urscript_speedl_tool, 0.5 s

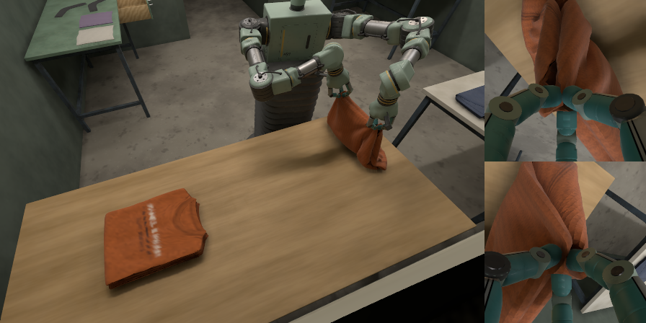R 435 663 892, 46 87 18, 81 -50 32, 4, tips 0 -12 145, 2 4 146, -13 3 143. L 519 663 677, 22 97 14, -90 26 -34, 2, tips 0 5 145, 6 -7 147, -12 -5 143. Base. Camera 893, -2 79 61, 100 2 0

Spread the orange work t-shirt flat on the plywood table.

speedl(in_tool([-0.001, -0.041, 0.018, 0.00, 0.00, 0.00]), a=5) # right
rq_move(208) # right
set_thumb([0.000, 0.000, 0.000]) # right
set_index([0.000, 0.000, 0.000]) # right
set_middle([0.000, 0.000, 0.000]) # right
speedl(in_tool([0.001, 0.035, 0.029, 0.00, 0.02, -0.01]), a=5) # left
rq_move(204) # left
set_thumb([0.000, 0.000, 0.000]) # left
set_index([0.000, 0.000, 0.000]) # left
set_middle([0.000, 0.000, 0.000]) # left
set_base([0.000, 0.000, 0.000])
